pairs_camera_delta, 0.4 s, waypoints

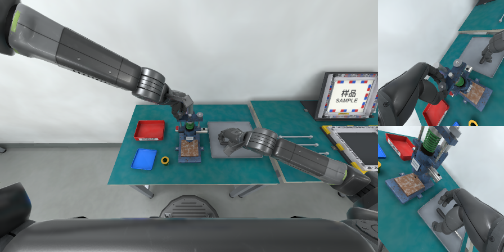R 174 93 600, 0 61 79, -35 -75 57, 50, tips 15 14 124, 23 79 125, 6 79 125, -10 40 66, -21 39 59. L -38 -49 525, 1 62 79, -46 70 -54, 18, tips 15 -29 124, 24 -62 125, 7 -63 126, -10 -43 56, -22 -42 51. Base. Head 0 52. Camera 1444, 0 -61 -79

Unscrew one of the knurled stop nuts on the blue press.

R: position x=+1 y=+1 z=-1 grip=+1 thumb thumb_x=+0 thumb_y=+0 thumb_z=+0 index index_x=+0 index_y=+0 index_z=+0 middle middle_x=+0 middle_y=+0 middle_z=+0 ring ring_x=+0 ring_y=+0 ring_z=+0 little little_x=+1 little_y=+0 little_z=-1 | L: position x=+0 y=+0 z=-1 rotation rx=+0.1 ry=-32.3 rz=-40.8 grip=-15 thumb thumb_x=+4 thumb_y=-29 thumb_z=-11 index index_x=-2 index_y=+16 index_z=-6 middle middle_x=-1 middle_y=+17 middle_z=-8 ring ring_x=+0 ring_y=+0 ring_z=+0 little little_x=+0 little_y=+0 little_z=+0 | base forward=+0 left=+0 turn_left=+0.0
